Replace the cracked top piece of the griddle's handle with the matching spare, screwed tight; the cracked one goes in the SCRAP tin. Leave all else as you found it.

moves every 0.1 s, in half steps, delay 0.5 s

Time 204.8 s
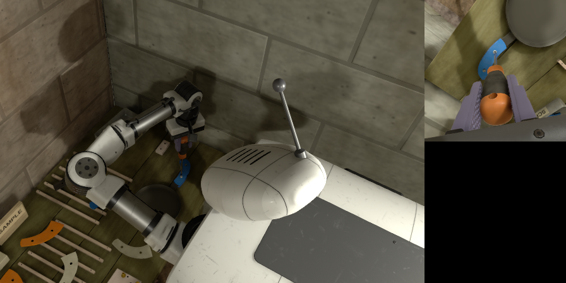C550 R502770470500600500417500444030e443717403

R500500500500474500500
R500500500
hold
hold
R500506497
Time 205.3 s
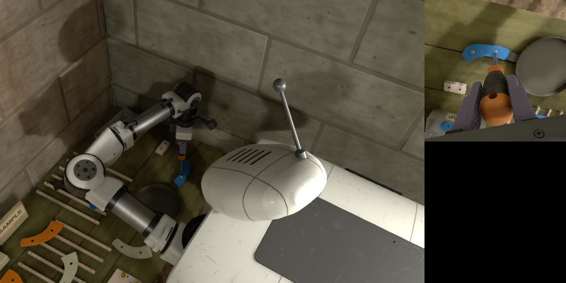C550 R502770470500600500506500400030e443717402

R500512497500508500500
R500510500499548502500
R500504503497590500500
R500504503497612500500e493540515
R502504501497618500500
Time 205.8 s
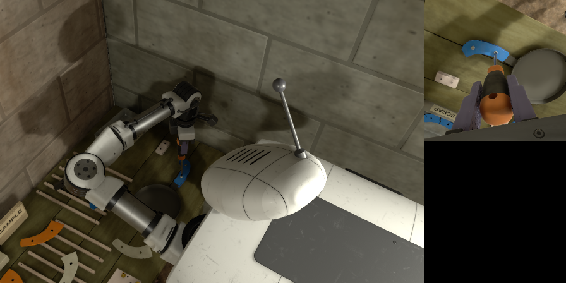C550 R502770470500600500518500402030e443716402

R502504501498618499500
R502504501497618500500e497536513
R503504500497618500500e502498501
R503504500497618500500e500498500
R503504500497618500500e498500499
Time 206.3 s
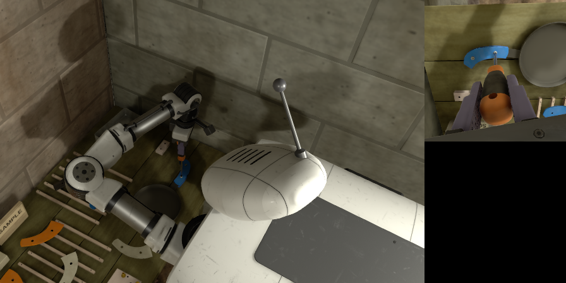C550 R502771470500600500464500407030e442723404

R503504500497620500500e500498500
R501504498497620500500
R501504498497618500500e497508500
R501504498497618500500e500494497
R500504497498618499500e498504499
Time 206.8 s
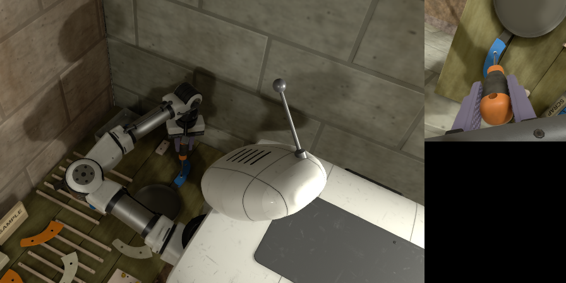C550 R502771470500600501401500488030e441728406

R500504497500618500500e499494494
R500504497497618500500e498498496
R500504497499618502500e500504500
R500504497497618500500e498502499
R498504499497618500500e497510500
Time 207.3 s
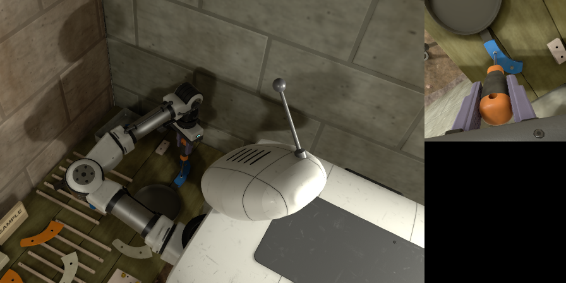C550 R503771470500600500443500582030e441728406

R498504499497618500500e498496496
R498504499497618500500e498498496
R498502499498610499500
R498498499
R500492500498502499500e501490498
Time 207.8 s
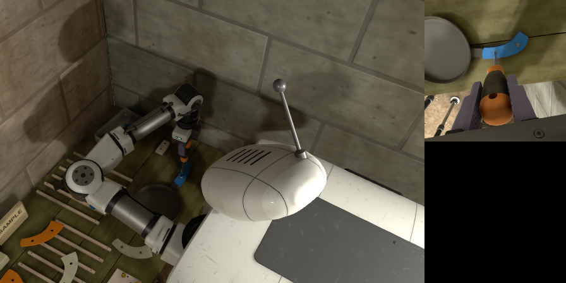C550 R503771469500600500546500589030e441728405

R503490500500446500500e505472497
R503494500502406501500e505466491
R502500501503388500500
R500500503501386498500
R502498501501386498500
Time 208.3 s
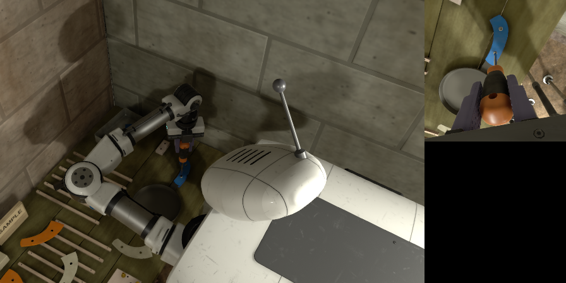C550 R502771469500600500598500518030e441730406

R502500501501386498500
R500500503502386501500e509460489
R500500503500386500500e505480497
R499498502501384498500
R500500503503384500500e497508503
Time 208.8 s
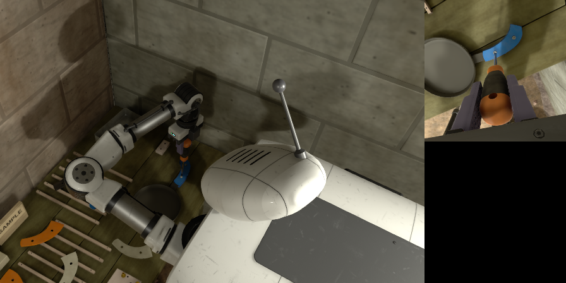C550 R503770469500600500556500583030e442723404

R499498502502386501500
R499500502501386498500e500504503
R499500502501384498500e498502499
R499500502501386498500e499506502
R497500500501386498500e500500500
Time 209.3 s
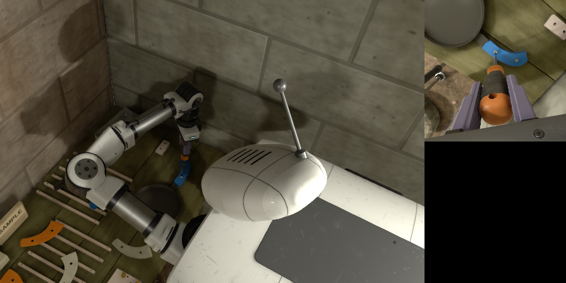C550 R503770469500600500455500589030e443717402

R497500500501386498500e500496497
R498500499500384500500e498500499
R498500499502384501500
R498500499503386500500e501494496
R498498499501386498500e496512499
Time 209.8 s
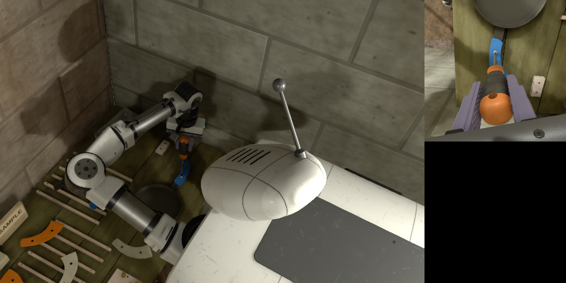C550 R502770470500600500400500504030e443718403

R498500499501386498500
R498500499501392498500
R500498497502432501500
R500500497500474500500
hold
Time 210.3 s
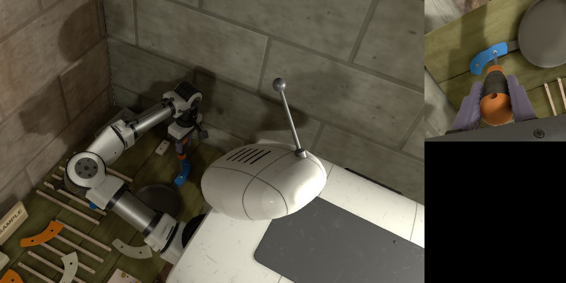C550 R502770470500600501448500415030e443716402

hold
R502506501
R502512501500508500500
R502510501500548500500
R502504501500592500500
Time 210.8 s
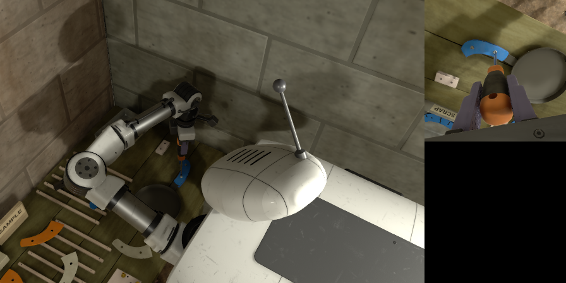C550 R502770469500600500518500402030e444714401

R500504503497614500500e491538514
R502504504497618500500
R503504503497618500500
R502504501498618499500e494542513
R502504501498618499500
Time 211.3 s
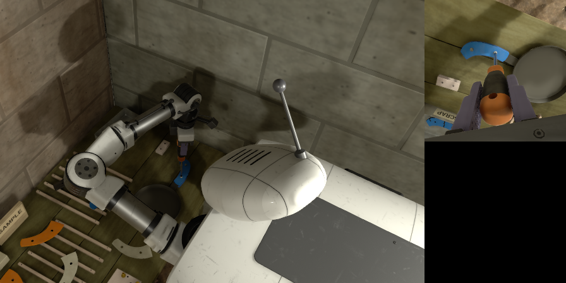C550 R502771469500600500504501400030e443716402

R503504500498618499500e499506502
R503504500500620500500e500496497
R503504500500620500500
R503504500497618500500e500500500
R501504498497618500500e500496497
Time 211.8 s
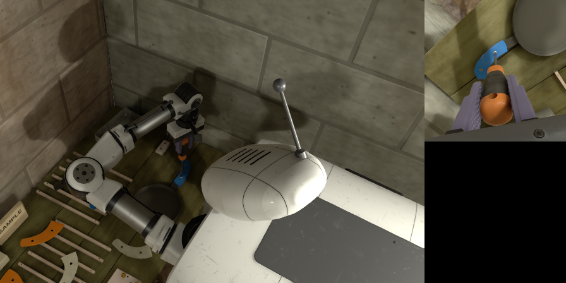C550 R502771470500600500415500448030e442727406

R501504498498618499500e497500495
R500504497498618499500e498500496
R500504497498618499500e497512500
R500504497500620500500e498500496
R500504497497620500500e500496497
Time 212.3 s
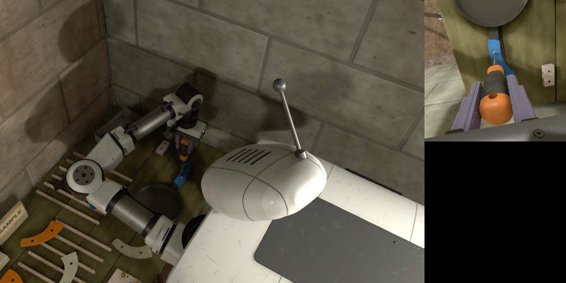C550 R503771470500600500414500551030e442728407

R498504499497618500500e498504499
R498504499497618500500e498502499
R498504499497620500500e497508500
R498504499500620500500e498500496
R497502500498610499500e499494494
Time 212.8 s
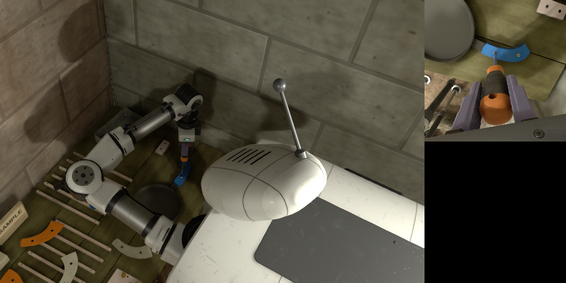C550 R503771469500600500505500600030e441728406

R500498500
R500492500500502500500
R503490500500446500500e502476494
R503494500501406498500e505468491
R502498501503388500500
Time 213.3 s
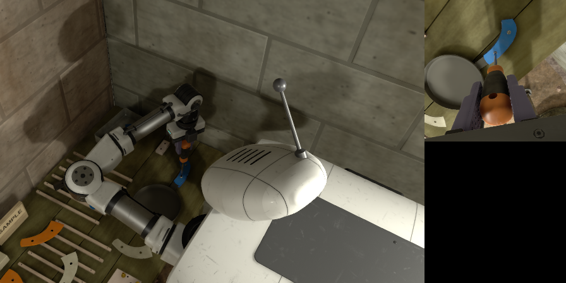C550 R502771469500600500590500543030e441728405

R500500500503386500500
R502500501500386500500
R502500501500386500500
R502500504501386498500e504488498
R500500503503386500500
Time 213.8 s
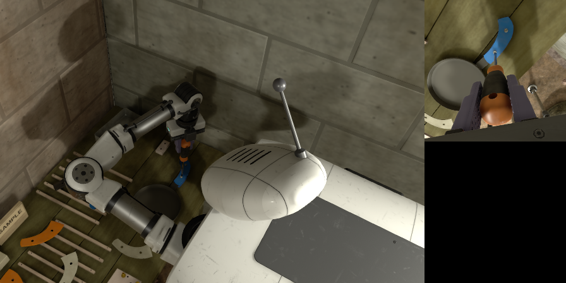C550 R503770469500600500585500552030e442723404

R500498503503384500500e499506504
R499498502501384498500
R499500502501386498500e500506503
R499500502500386500500
R499500502500386500500e501506506
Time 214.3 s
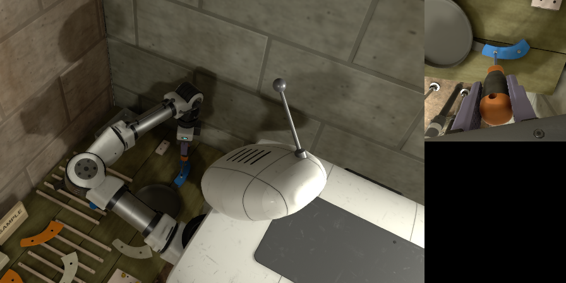C550 R503770469500600500496500600030e443717402

R499500502501384498500
R499500502503384500500e498500499
R497498500503386500500e498502499
R498500499501386498500
R497500497501384498500e501496496
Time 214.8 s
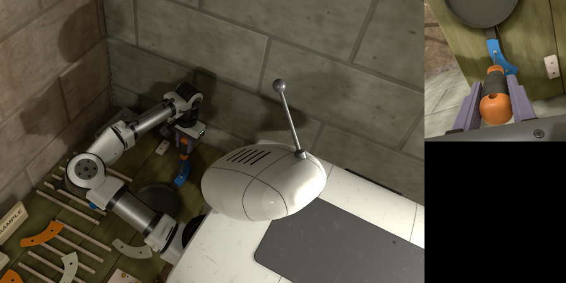C550 R503770470500600500411500545030e443717403

R498500499501384498500e497510500
R498500499501386498500
R498500499500386500500e499502502
R500500497502394501500
R501500498503432500500
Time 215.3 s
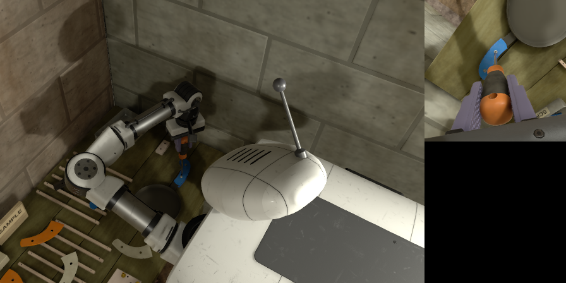C550 R502770470500600500417500444030e443717402

R500498500500474500500
hold
R500500500500500500500
hold
R500502500
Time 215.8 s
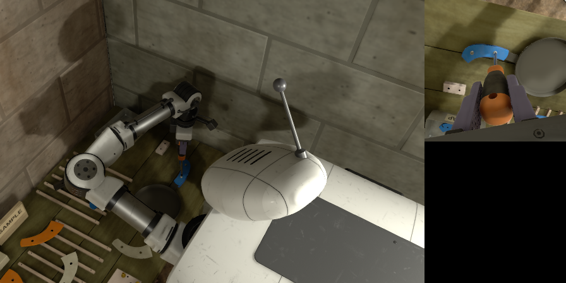C550 R502770469500600500506500400030e443717402

R500508500
R500512500500508500500
R500508500500548500500
R500504503498592499500
R500504503497612500500
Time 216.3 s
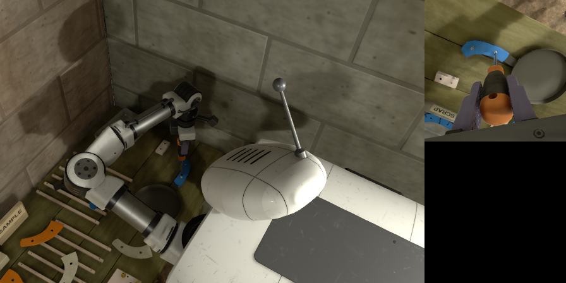C550 R502770469500600500518500402030e443716402

R502504501497616500500e494540513
R502506501498618499500
R502506501498620499500e497538513
R502506501497618500500e499510504
R503506500497618500500e500498500
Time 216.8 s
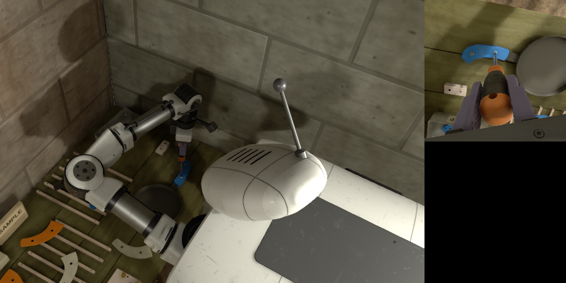C550 R502771469500600500484500401030e442721403

R503506500498618499500
R503506500498618499500e500500500
R503506500497618500500e501492498
R503506497500618500500e498506499
R501506498498620499500e498500496
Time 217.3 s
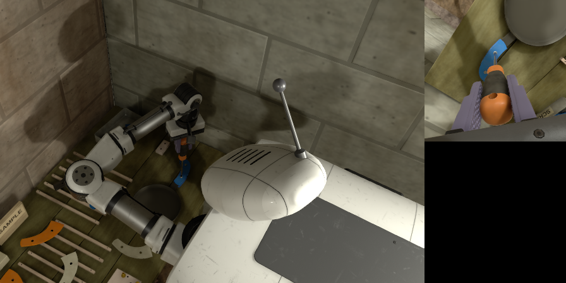C550 R502771470500600500405500467030e441728406

R501508498498620499500
R501508498498618499500e499510502
R501508498498618499500e498498496
R500508497498618499500e497508497
R500508497498618499500e498502496
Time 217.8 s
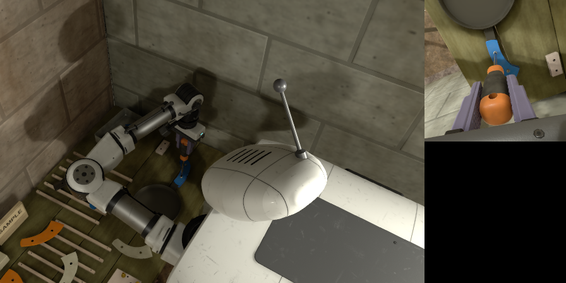C550 R503771470499600501427499568030e441729406

R498508499498618499500e498502496
R498508499498618499500e497508497
R498508499498620499500e498500496
R497508500498610499500e498506499
R500506500498568499500e499510502
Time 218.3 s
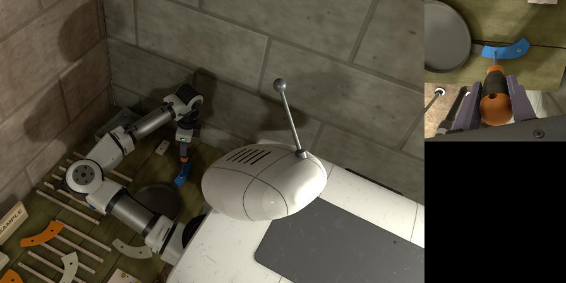C550 R503771469499600500526500597030e441729406

R500502500500522500500
R500500500500498500500
R500496500500492500500
R500494500500492500500
R502492501500484500500
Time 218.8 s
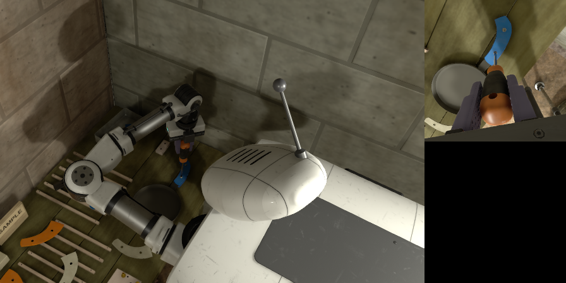C550 R502771469500600501597500525030e441728405

R502494501501448498500e504480495
R503498500501410498500
R501500498501390498500e506464489
R502500501502386501500e505472494
R502500501500386500500
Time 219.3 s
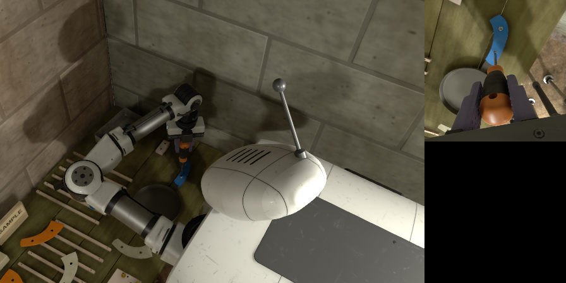C550 R502771469500600500598500519030e441728405

R502500501501386498500e508468491
R500498503503384500500e506474492
R500498503503384500500e503494500
R500500503501386498500
R499500502501386498500e500502503
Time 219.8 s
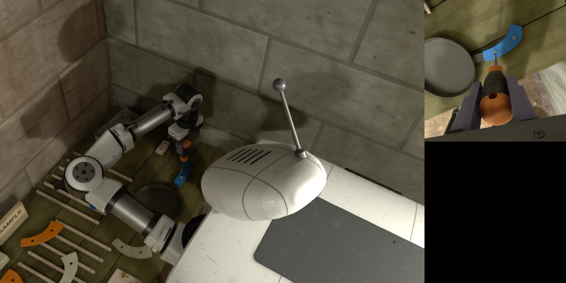C550 R503770469500600500556500583030e442722404

R499498502500386500500
R500500503501386498500e499508504
R499500502501384498500
R497500500501384498500e500502500
R497498500502386501500e501496498
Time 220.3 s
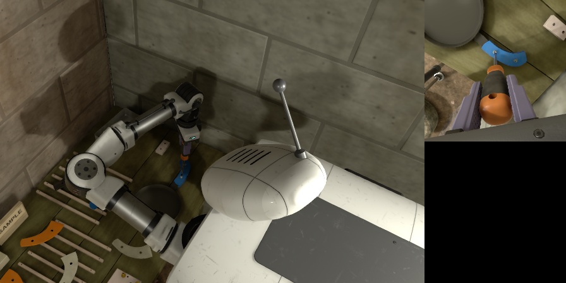C550 R503770469500600500455500589030e443717402

R499500502502386501500e498500499
R498500499501386498500e498500499
R498500499501384498500e498498496
R498500499501384498500e498500496
R498500499501386498500e498506499
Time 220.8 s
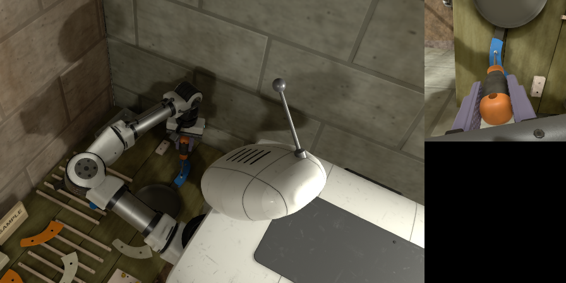C550 R502770470500600500400500504030e443717403

R498500499503386500500
R500500497502392501500e497504500
R500498497500432500500
hold
R500500500500496500500
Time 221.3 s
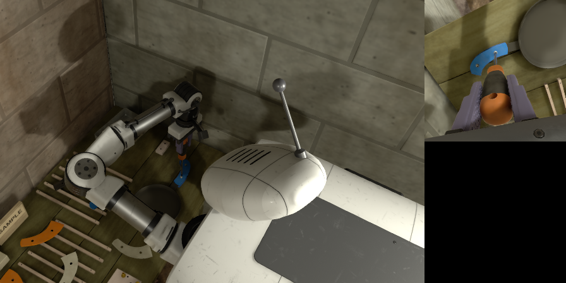C550 R502770470500600500448500415030e443717402

R500500500
hold
hold
R500506500
R500512500500508500500
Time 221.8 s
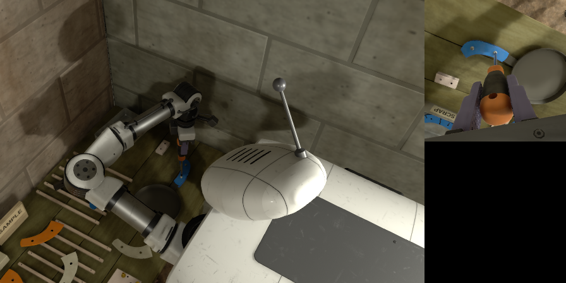C550 R502770469500600500517500401030e443718402

R500510503500548500500
R500504503498590499500
R500504503497612500500
R502504501498618499500e496538512
R502506501498618499500
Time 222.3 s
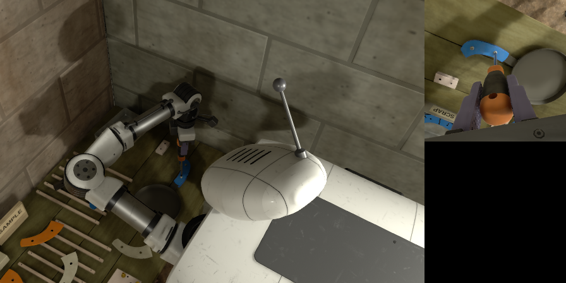C550 R502771469500600500517500401030e443718402

R502506501498618499500e498526509
R503506500497618500500e500502503
R503506500499618502500e500504503
R503506500500618500500e501496498
R502506501497618500500e498496496
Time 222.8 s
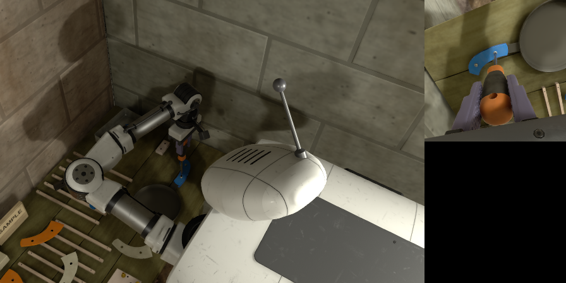C550 R502772470500600500436500423030e441726405

R503506500497618500500
R501506498498620499500e498504499
R500506497498620499500e497502495
R500508497498618499500e497506497
R501508498497618500500e498496496
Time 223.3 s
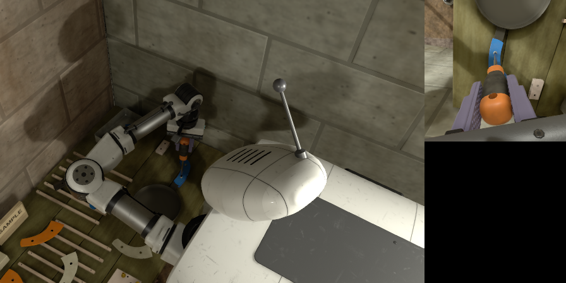C550 R502772470500600500402500520030e441728406

R501508498497618500500e498504499
R500508497498618499500e497510497
R498508499498618499500e497502495
R498508499498618499500e496514499
R502500501500462500500e500504503
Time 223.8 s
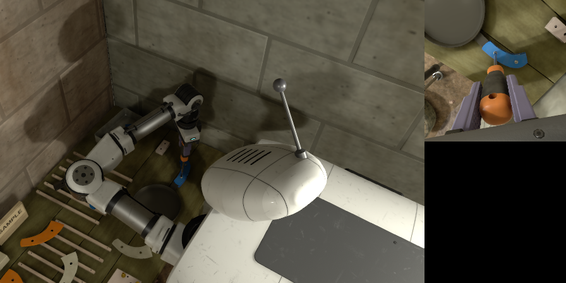C550 R503772469500600500473500596030e441729406

hold
hold
R500500500
hold
R500504500
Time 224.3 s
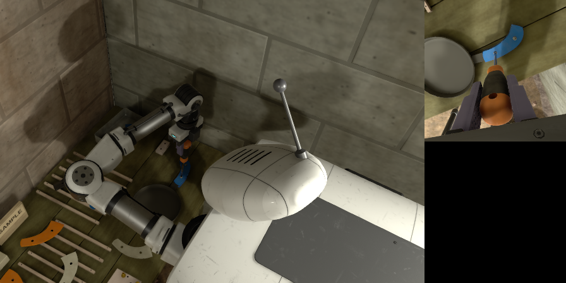C550 R503772469500600500564500577030e441729406

R498512499500506500500
R498520499501514498500
R497524500498520499500
R499526502498530499500
R499528502498548499500
R497528500498560499500e497506495
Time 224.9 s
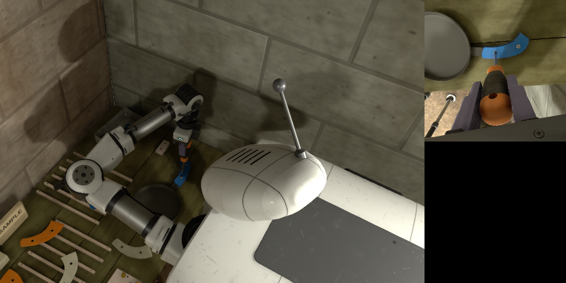C550 R503772469499600500531500595030e441728406

R497528500498566499500e498490490
R497528500498556499500e496500492
hold
R499528502498512499500
hold
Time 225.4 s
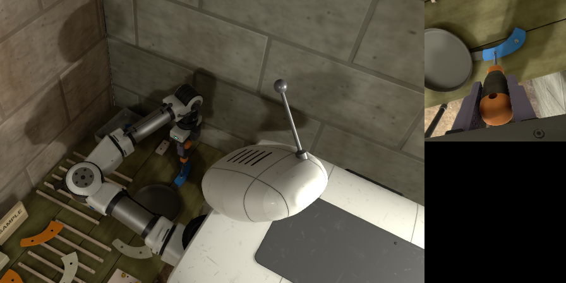C550 R503772469500600501557500582030e441731407

R499528502500504500500
hold
hold
R499518502498496499500
R499506502500488500500
